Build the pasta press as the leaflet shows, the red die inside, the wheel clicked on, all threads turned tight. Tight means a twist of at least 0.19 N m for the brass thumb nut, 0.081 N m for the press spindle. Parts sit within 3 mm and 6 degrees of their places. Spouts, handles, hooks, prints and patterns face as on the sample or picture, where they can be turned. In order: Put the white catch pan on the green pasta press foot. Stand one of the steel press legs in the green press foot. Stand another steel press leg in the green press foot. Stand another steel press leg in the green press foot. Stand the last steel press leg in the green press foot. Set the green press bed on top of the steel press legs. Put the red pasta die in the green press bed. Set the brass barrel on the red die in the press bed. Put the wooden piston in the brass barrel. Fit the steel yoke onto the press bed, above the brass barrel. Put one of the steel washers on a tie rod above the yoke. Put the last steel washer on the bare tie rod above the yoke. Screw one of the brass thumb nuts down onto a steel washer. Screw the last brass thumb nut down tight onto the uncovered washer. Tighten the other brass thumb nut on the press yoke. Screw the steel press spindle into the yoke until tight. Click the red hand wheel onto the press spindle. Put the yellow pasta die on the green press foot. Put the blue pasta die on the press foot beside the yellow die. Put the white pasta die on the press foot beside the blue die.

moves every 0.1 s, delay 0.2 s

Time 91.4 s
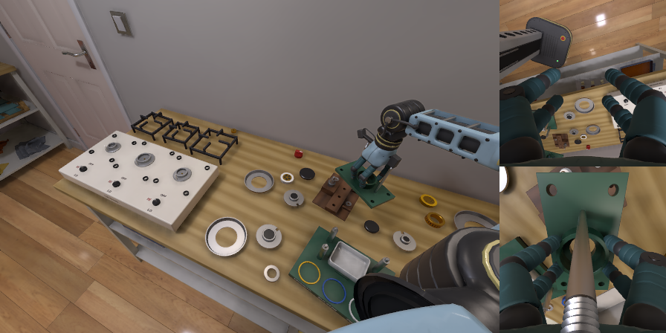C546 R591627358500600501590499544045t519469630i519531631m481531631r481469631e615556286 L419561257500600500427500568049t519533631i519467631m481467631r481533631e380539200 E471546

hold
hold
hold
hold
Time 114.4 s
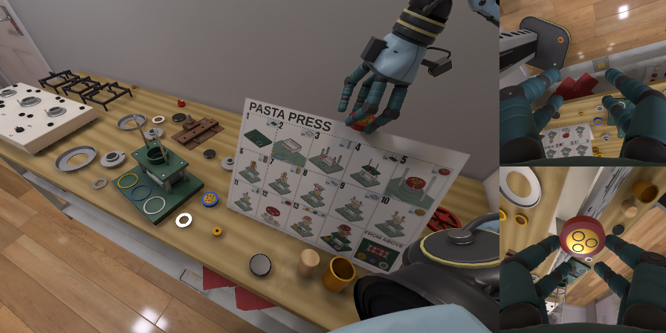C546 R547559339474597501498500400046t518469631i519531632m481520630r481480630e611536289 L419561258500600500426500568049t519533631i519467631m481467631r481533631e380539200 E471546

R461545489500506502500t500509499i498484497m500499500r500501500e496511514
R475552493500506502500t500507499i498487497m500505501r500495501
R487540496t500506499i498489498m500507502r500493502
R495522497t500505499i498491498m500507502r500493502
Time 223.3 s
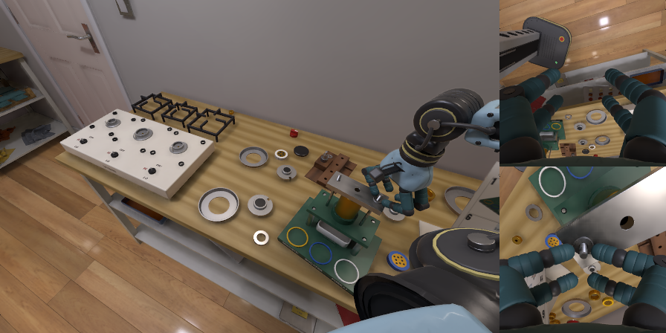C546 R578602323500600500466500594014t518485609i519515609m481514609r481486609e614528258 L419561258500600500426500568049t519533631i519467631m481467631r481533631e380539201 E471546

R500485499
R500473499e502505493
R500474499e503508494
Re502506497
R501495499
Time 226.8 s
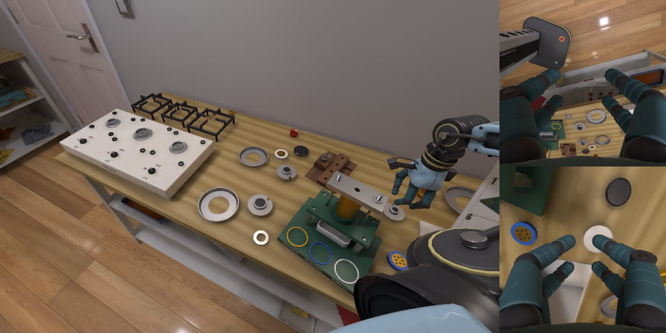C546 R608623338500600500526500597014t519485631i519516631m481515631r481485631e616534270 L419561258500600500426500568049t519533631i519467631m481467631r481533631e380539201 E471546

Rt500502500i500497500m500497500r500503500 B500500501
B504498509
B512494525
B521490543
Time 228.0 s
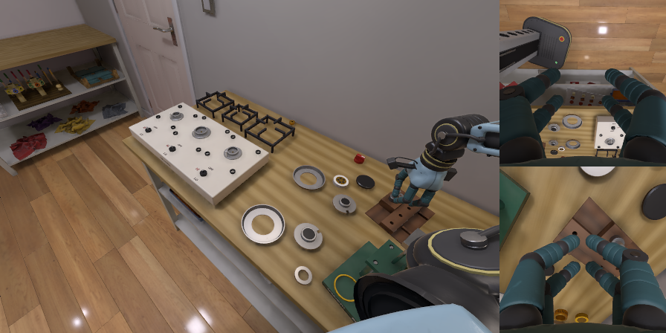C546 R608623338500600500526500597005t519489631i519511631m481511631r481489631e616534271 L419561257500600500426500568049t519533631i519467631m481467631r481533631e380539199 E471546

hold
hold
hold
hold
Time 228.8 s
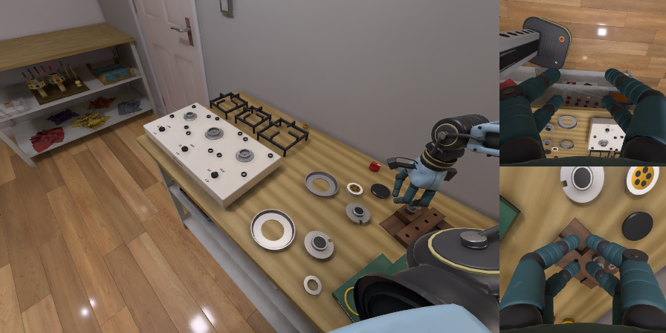C546 R608623338500600500526500597005t519489631i519511631m481511631r481489631e616534270 L419561257500600500427500568049t519533631i519467631m481467631r481533631e380539200 E471546

R527501514503508501500
R540503521504514502500
R545504524506518502500
R547508524507521502500
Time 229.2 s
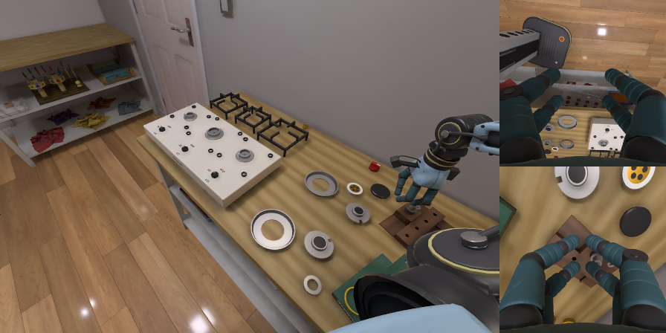C546 R613623341499600502532499595005t519489631i519511631m481511631r481489631e616535272 L419561258500600500427500568049t519533631i519467631m481467631r481533631e380539201 E471546

R547512523507522501500
R542521521507523501500
R536530518507522500500
R525535513507518500500
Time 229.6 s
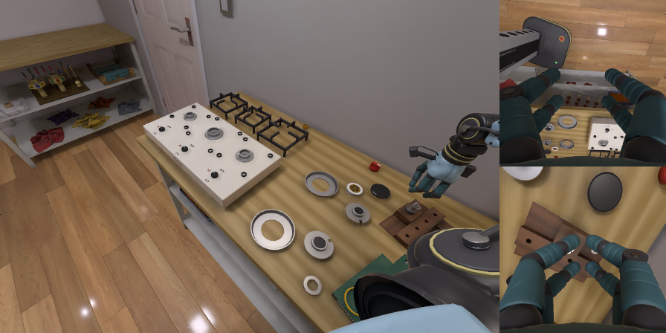C546 R629627350497600509554494584005t519489631i519511631m481511631r481489631e616541278 L418561258500600500426500568049t519533631i519467631m481467631r481533631e380539200 E471546

R515535507506514499500
R507524502504509499500
hold
hold
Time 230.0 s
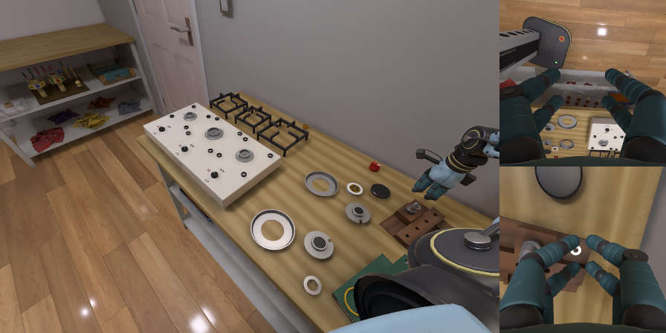C546 R637638354499599516570489571005t519489631i519511631m481511631r481489631e615546283 L418561257500600500426500568049t519533631i519467631m481467631r481533631e380539200 E471546

hold
hold
hold
hold
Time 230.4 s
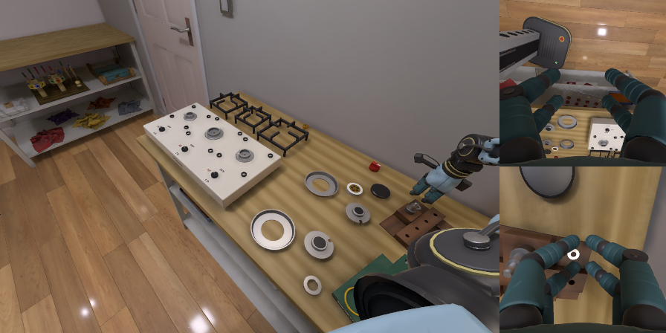C546 R638640355500599517572488569005t519489631i519511631m481511631r481489631e616546284 L419561258500600500426500568049t519533631i519467631m481467631r481533631e380539200 E471546

hold
R499499499
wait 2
R499506499
R499512500
R499517500
R499516500
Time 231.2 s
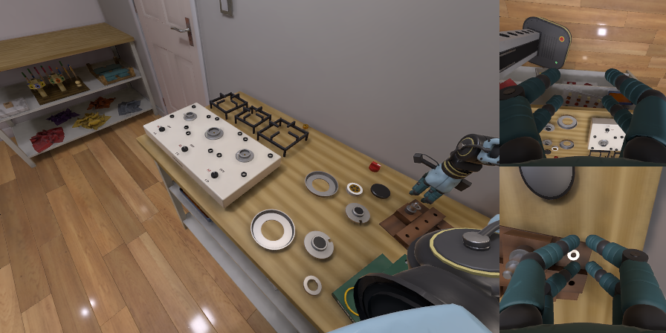C546 R637641355500599517572488569005t519489631i519511631m481511631r481489631e615547285 L419561258500600500427500568049t519533631i519467631m481467631r481533631e380539200 E471546

R499513499
R500509498
R500505498
R500502499
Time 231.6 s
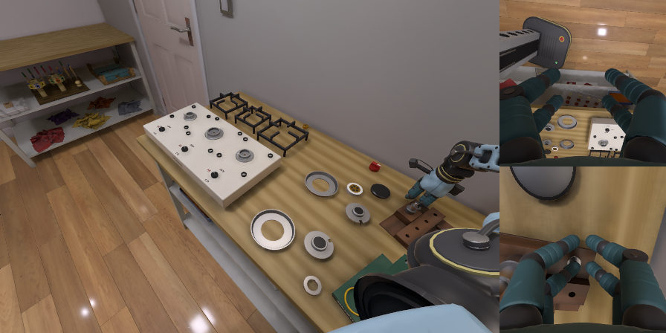C546 R637647355500599517572488569005t519489631i519511631m481511631r481489631e615549287 L418561257500600500426500568049t519533631i519467631m481467631r481533631e380539200 E471546

R501501503
R501500507
R502500510r500497501
R502500510
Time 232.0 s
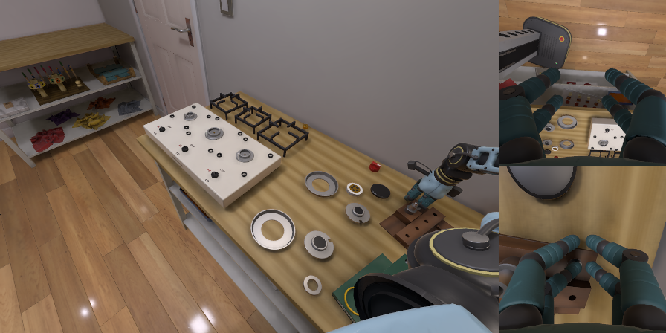C546 R638648356500599517572488569005t519489631i519511631m481511631r481491631e614550288 L419561258500600500426500568049t519533631i519467631m481467631r481533631e380539201 E471546

R502499507
R501497503r500497501
R500490500r500497501
R500480499r500497501
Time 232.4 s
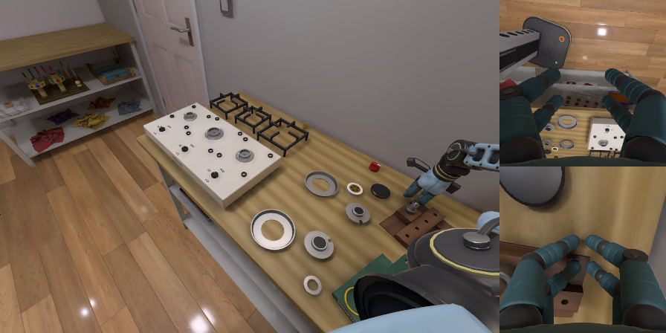C546 R638648359500599517572488569005t519489631i519511631m481511631r481490631e614552290 L419561258500600500426500568049t519533631i519467631m481467631r481533631e380539200 E471546

R500465499r500499500
R500455499r500501500e506486481
R500463499
hold
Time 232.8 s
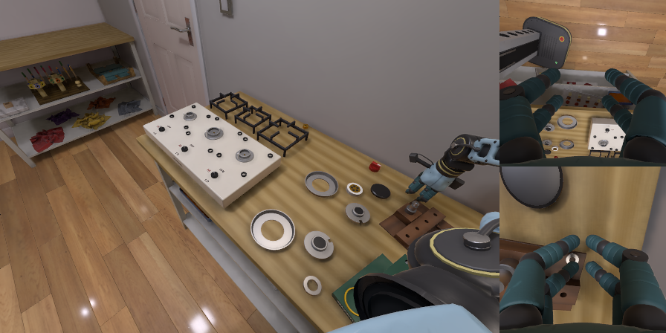C546 R638640359500599517572488569005t519489631i519511631m481511631r481487632e615548286 L418561257500600500426500568049t519533631i519467631m481467631r481533631e380539200 E471546

hold
R500499499
hold
Rt500499500
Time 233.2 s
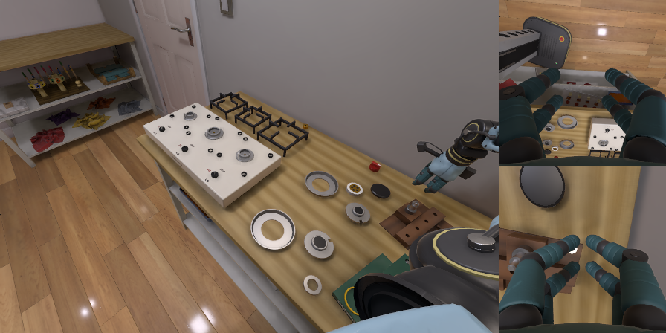C546 R638633359500599517572488569005t519489631i519511631m481511631r481488631e616546284 L419561258500600500427500568049t519533631i519467631m481467631r481533631e380539201 E471546

Rt500492502i500508502m500508502r500493502
Rt500475505i500523504m500523504r500478504
Rt500464504i500540503m500536504r500460503
Rt500463500i500540500m500538501r500460500
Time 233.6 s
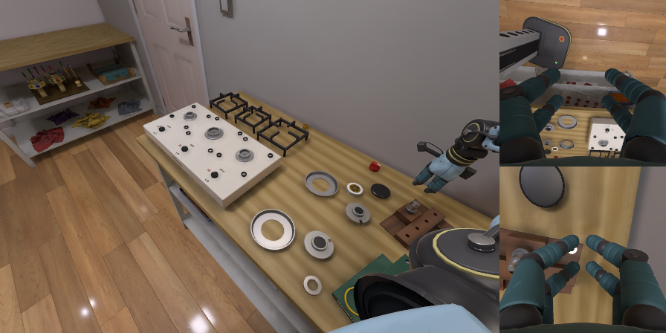C546 R638633359500599517572488569014t519484633i519515632m481515632r481485633e616546284 L419561257500600500426500568049t519533631i519467631m481467631r481533631e380539200 E471546

Rt500470495i500531497m500531497r500469497
Rt500480495i500521495m500524495r500479495
Rm500514496
hold
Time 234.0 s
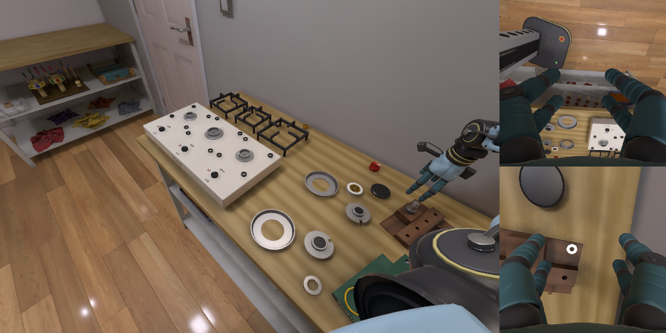C546 R638633359500599517572488569100t519441633i519557634m481555634r481443634e615546284 L419561257500600500426500568049t519533631i519467631m481467631r481533631e380539200 E471546

R500497499500501500500t500505500i500496499m500497499r500504499
R500487499500508500500t500512500i500488500m500489500r500511500
R499475498500518500500t500511500i500488500r500511500
R498468498499529500500t500510499i500489499m500490499r500511499
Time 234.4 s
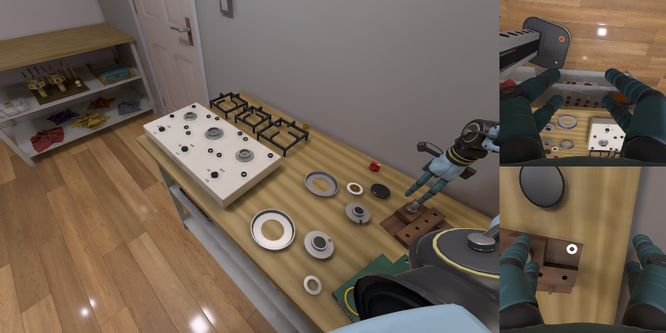C546 R638633359500599517572488568108t519438632i519562631m481562632r481438631e616546283 L419561258500600500427500568049t519533631i519467631m481467631r481533631e380539200 E471546

R498467497499536500500t500510499i500489499m500491499r500511499
R498468497498541501500t500511495i500488493m500490498r500511495
R499469497499542501500t500513488i500486487m500489492r500513488
R498469496499543501500t500517483i500483483m500486486r500517483e500493497
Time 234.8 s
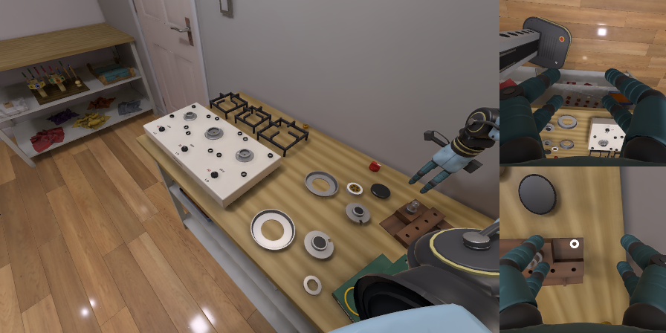C546 R638623359506599515591489540078t519452631i519547631m481549631r481452631e616541281 L419561258500600500426500568049t519533631i519467631m481467631r481533631e380539201 E471546

R498469494499543501500t500514485i500487486m500484483r500514485e500494497
R497470492499543502500t500510490i500490490m500487486r500510489e499492497
R497471490499543502500t500508495i500492494m500491490r500508493e498490497
R495473487499543502500t500509497i500492496m500492494r500508496e498488495
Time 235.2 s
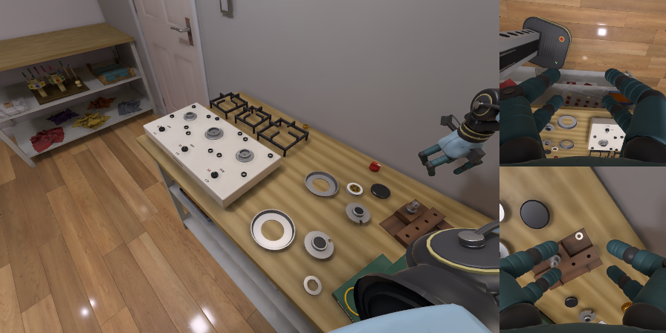C546 R638612357511599509599490490041t519472613i519529614m481532617r481471615e615538279 L419561257500600500427500568049t519533631i519467631m481467631r481533631e380539200 E471546

R494477482499543502500t500509499i500491498m500491497r500509498e499488491
R492485477499543502500i500494499m500490498
R493492475500543502500t500504500i500495500m500494500r500506500
R499497487500543502500t500501500i500499500m500497500r500502500
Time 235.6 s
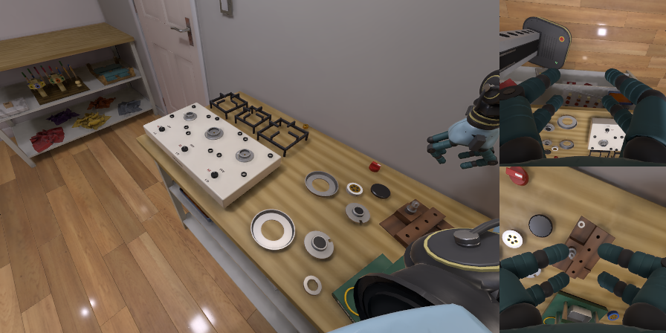C546 R636604353511599502582492443021t519482609i519519609m481521610r481480610e615534277 L419561257500600500427500568049t519533631i519467631m481467631r481533631e380539200 E471546

R506499502500542502500t500502498i500497498m500498498r500503498
R510505515500542502500t500501500i500499500m500499500r500501500
R511512519500542502500t500502499i500497498m500497498r500503498
R509520517501543501500t500502499i500496498m500496498r500504498
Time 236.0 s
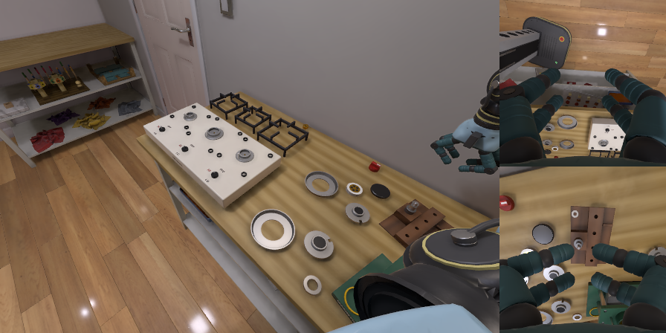C546 R636602350509600497543494410014t519485608i519516608m481516608r481484609e614534280 L419561258500600500426500568049t519533631i519467631m481467631r481533631e380539201 E471546

R507524513502543501500t500499501i500500501m500499501r500500501
R505526508502543500500r500499501
R503527505502542500500
R502528504502542500500
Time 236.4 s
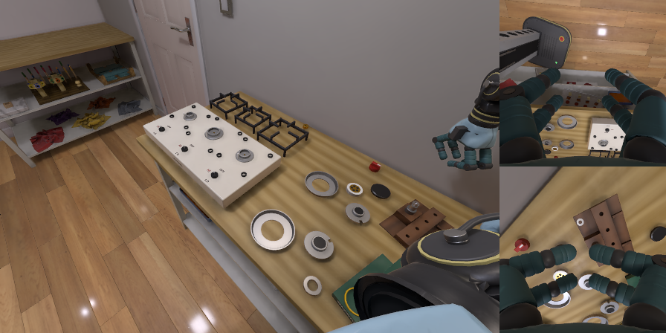C546 R639609355504600495493495400012t519486609i519514608m481514608r481486608e613540287 L419561257500600500426500568049t519533631i519467631m481467631r481533631e380539200 E471546

R502529503502542500500
R502530502502543500500
R501530501502543500500
R501529500502543500500
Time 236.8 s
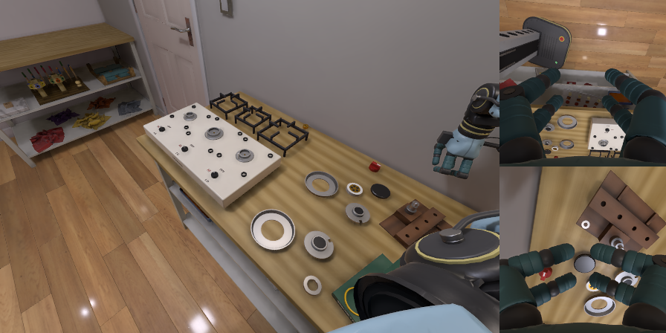C546 R640620357501600495446496416014t519485609i519515609m481515609r481485609e612545291 L419561257500600500426500568049t519533631i519467631m481467631r481533631e380539200 E471546

R500528500502543500500
R500529500502542499500
R500529500502542499500
R500529499502542499500
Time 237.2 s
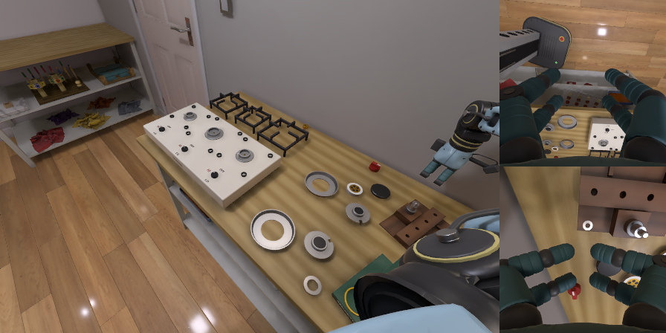C546 R640630358499600497411497454014t519485609i519515609m481515609r481485609e611549294 L419561257500600500427500568049t519533631i519467631m481467631r481533631e380539200 E471546

R500529499502542499500
R499530499501538499500
R500528498501532498500
R500520498501521499500
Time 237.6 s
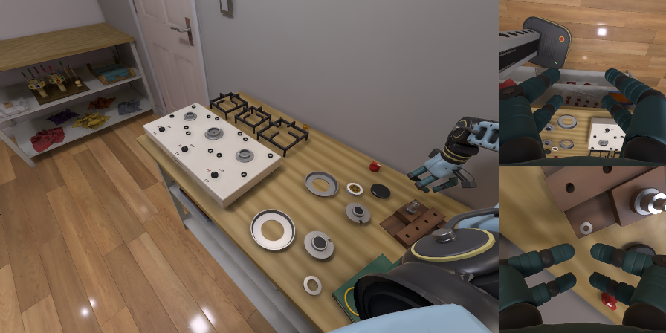C546 R640641358499600500400499503014t519485609i519515609m481515609r481485609e610554296 L419561257500600500426500568049t519533631i519467631m481467631r481533631e380539200 E471546

hold
hold
hold
hold
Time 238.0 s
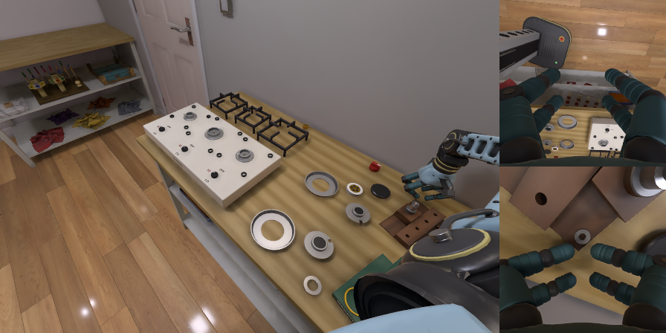C546 R641647358500600500404500527014t519485609i519515609m481515609r481485609e609556297 L419561257500600500427500568049t519533631i519467631m481467631r481533631e380539200 E471546

hold
R500507499
R500514499
R499516499
R499513499
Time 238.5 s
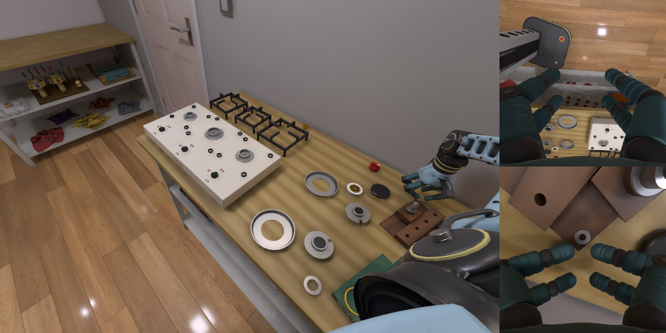C546 R641649358500600500404500526014t519485609i519515609m481515609r481485609e609558298 L419561257500600500426500568049t519533631i519467631m481467631r481533631e380539200 E471546

R499510499500500499500
R500508498
R500505498
hold
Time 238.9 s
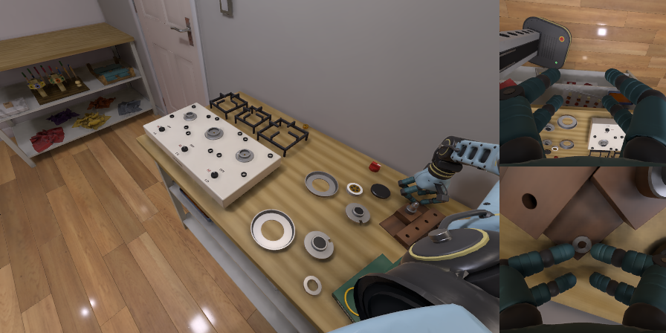C546 R641654358500600500404500526014t519485609i519515609m481515609r481485609e608561299 L419561257500600500427500568049t519533631i519467631m481467631r481533631e380539200 E471546

hold
Rt500505500i500495500m500495500r500505501
hold
Rt500501500i500499500m500495500r500505500
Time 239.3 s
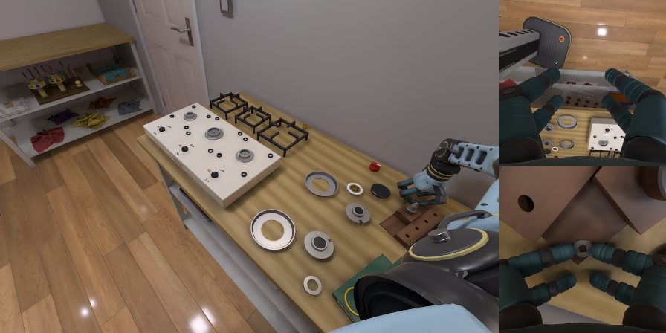C546 R641655358501600500404500526014t519485609i519515609m481515609r481485609e608562299 L419561257500600500426500568049t519533631i519467631m481467631r481533631e380539200 E471546

Ri500501500m500495500r500505500
Rm500495500r500505500
Rt500499500m500495500r500505500
Rt500502499i500497499m500499498r500501498
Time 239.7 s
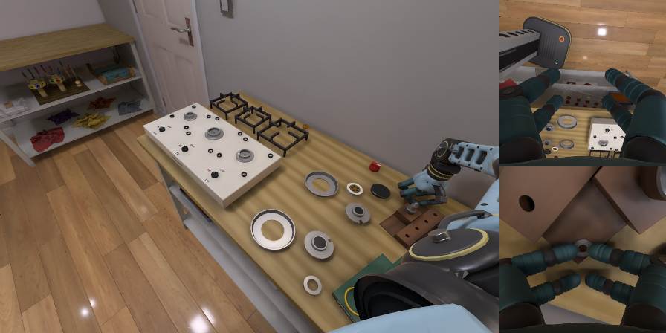C546 R641654358501600500404500526010t519487609i519513609m481508609r481491609e608562300 L419561257500600500427500568049t519533631i519467631m481467631r481533631e380539200 E471546

Rt500504498i500494497m500497496r500503496
hold
Rm500497498r500503498
hold
Rr500502499
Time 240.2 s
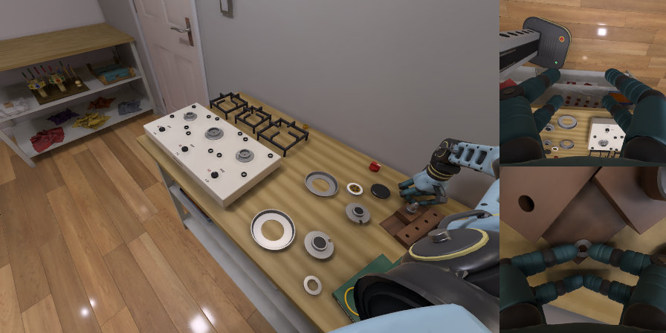C546 R641654358501600500404500526009t519487609i519513609m481506608r481494608e608562300 L419561257500600500426500568049t519533631i519467631m481467631r481533631e380539200 E471546

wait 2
R499491499
R496481500
R490467501500501500500
R482457501
R472449501e510465482
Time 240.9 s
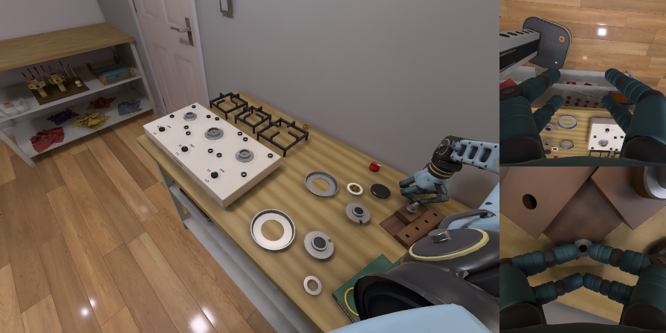C546 R639650358501600500404501527008t519488609i519513609m481506608r481494608e609557298 L419561257500600500426500568049t519533631i519467631m481467631r481533631e379539200 E471546

R464446502500501501500
R459445503500502501500
R457445504
R455446504500502501500
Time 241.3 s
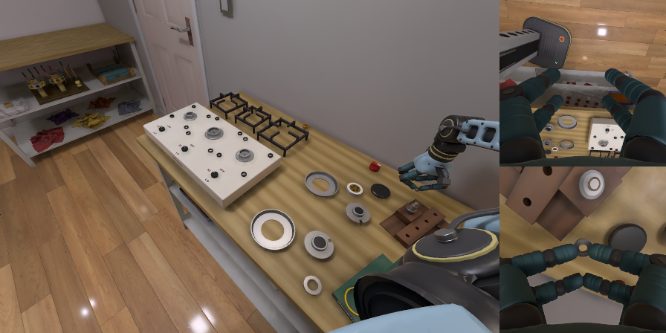C546 R629632359501600500404501528008t519488609i519513609m481506608r481494608e612545291 L419561257500600500427500568049t519533631i519467631m481467631r481533631e380539200 E471546

R455446504
R455446504499502501500
R454446504e500494497
R454447504500502501500
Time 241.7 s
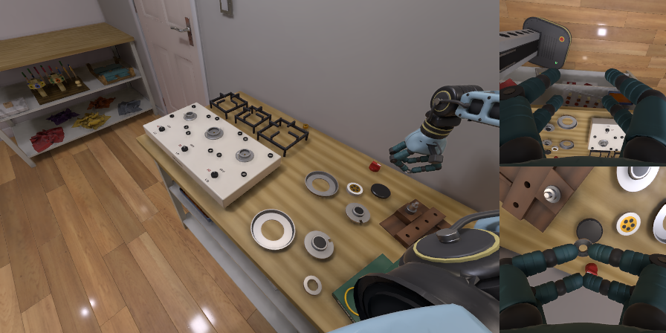C546 R613613361501600500405501530008t519488609i519513609m481506608r481494608e612537287 L419561257500600500426500568049t519533631i519467631m481467631r481533631e380539200 E471546

R455447504
R456448504
R458451504499501500500
R470466502
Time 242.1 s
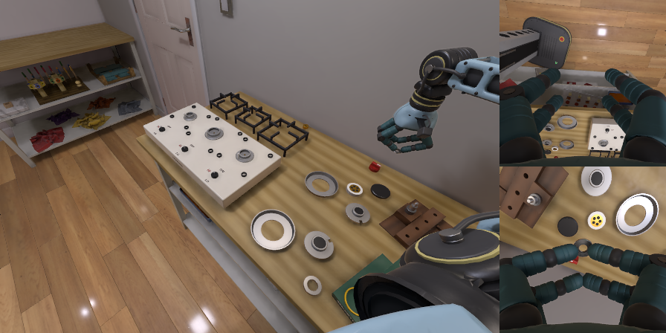C546 R598596363501600501405500532008t519488609i519513609m481506608r481494608e612536288 L419561257500600500426500568049t519533631i519467631m481467631r481533631e380539200 E471546

R485482501
R495494499500501501500
hold
hold
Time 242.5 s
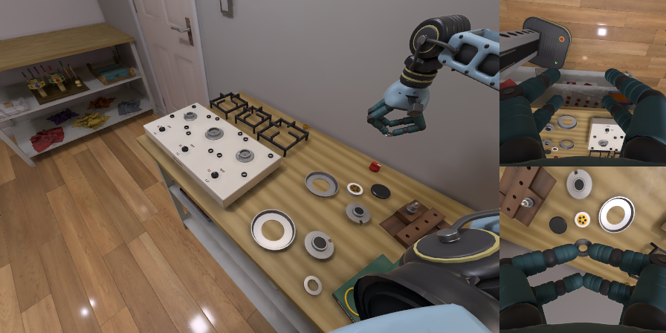C546 R591587364501600500405501532008t519488609i519513609m481506608r481494608e612538291 L419561257500600500426500568049t519533631i519467631m481467631r481533631e380539200 E471546

hold
R500500499 B502504494
B504512483
B508521469
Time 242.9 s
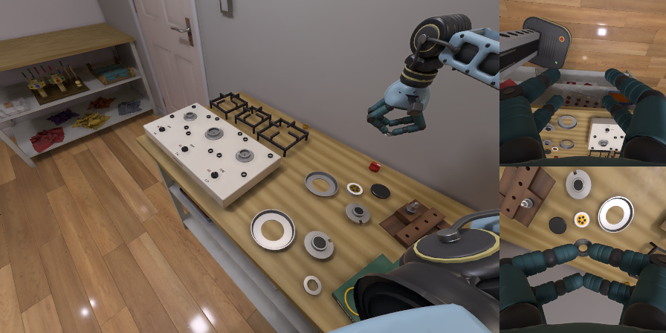C546 R591587364500600500406500533008t519488609i519513609m481506608r481494608e611538291 L419561257500600500426500568049t519533631i519467631m481467631r481533631e379539200 E471546

B512529457
B515536447
B518542438
B520547431
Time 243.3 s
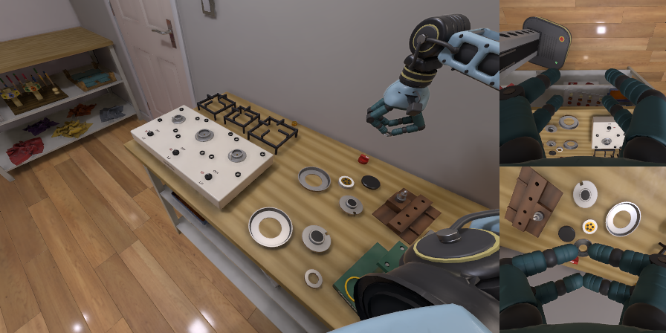C546 R590587364500600500406500533008t519488609i519513609m481506608r481494608e611538291 L418561257500600500426500568049t519533631i519467631m481467631r481533631e379540200 E471546

B522550425
B523552422
B524553421
B524553422
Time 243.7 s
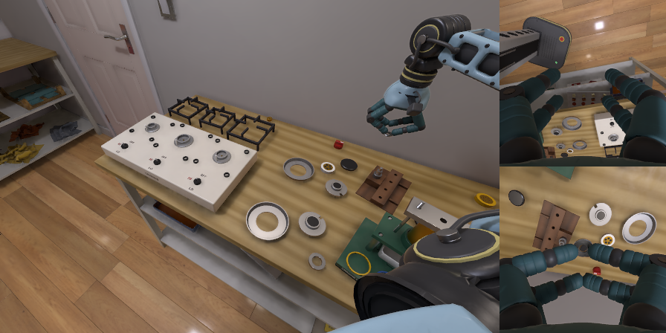C546 R591587364500600500406500533008t519488609i519513609m481506608r481494608e611539291 L418561258500600500426500568049t519533631i519467631m481467631r481533631e380539201 E471546

B523550425
B521546430
B518542438
B515536447
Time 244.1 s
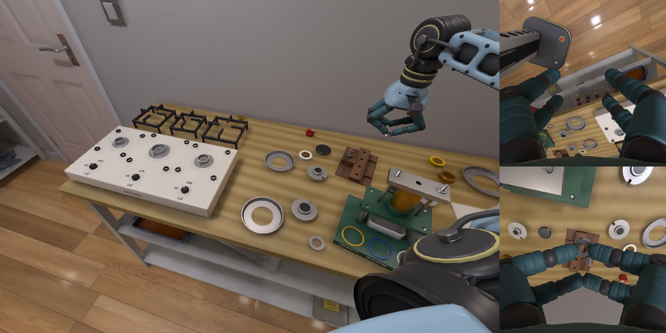C546 R591587364501600500406501533008t519488609i519513609m481506608r481494608e612538291 L419562258500600500427500568049t519533631i519467631m481467631r481533631e381539201 E471546

B512529457
B509521468
B505513481
hold
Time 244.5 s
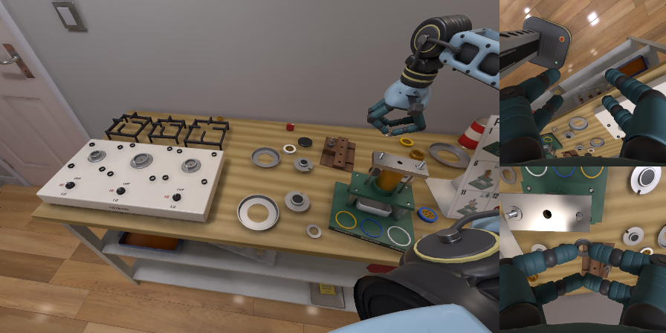C546 R591587364501600500406501533008t519488609i519513609m481506608r481494608e612538291 L419561257500600500426500568049t519533631i519467631m481467631r481533631e381539200 E471546

hold
hold
hold
hold
